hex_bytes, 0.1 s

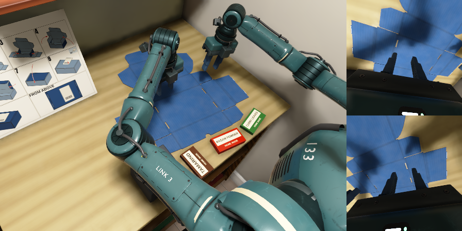R 222 643 710, -12 99 -5, 90 13 42, 40. L 52 645 581, 8 99 8, 79 -11 60, 39. Base. Camera 758, 10 80 59, 99 -13 0

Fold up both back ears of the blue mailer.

7F88087FE7F4803805A1C7F08068008077FF7F6A53800800800
